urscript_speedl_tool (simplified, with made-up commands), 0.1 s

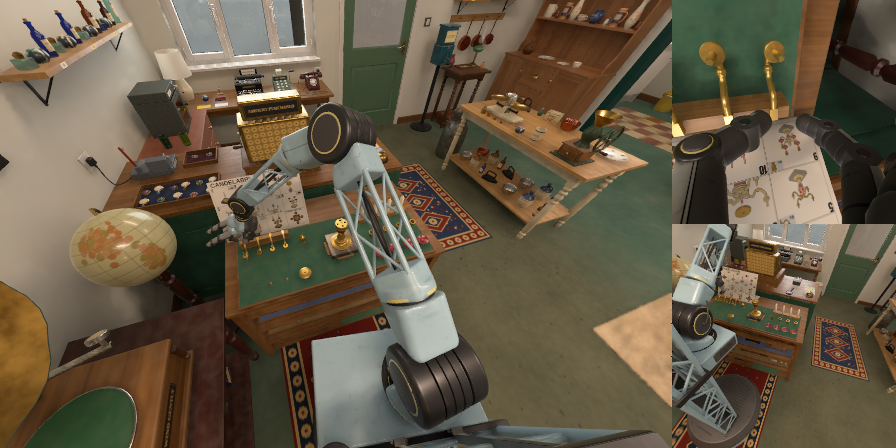R -419 793 606, -35 93 10, -90 -31 -30, 25, tips 0 -25 176, 30 124 157, 0 23 178, -30 125 157. Base. Head -8 49. Camera 909, 0 75 66, 100 0 0

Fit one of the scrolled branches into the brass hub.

speedl(in_tool([0.020, -0.012, 0.058, 0.00, 0.00, 0.00]), a=5)
rq_move(213)
set_thumb([0.000, 0.000, 0.000])
set_index([0.000, 0.000, 0.000])
set_middle([0.000, 0.000, 0.000])
set_ring([0.000, 0.000, 0.000])
set_base([0.000, 0.000, 0.00])
set_head([0.00, 0.00])
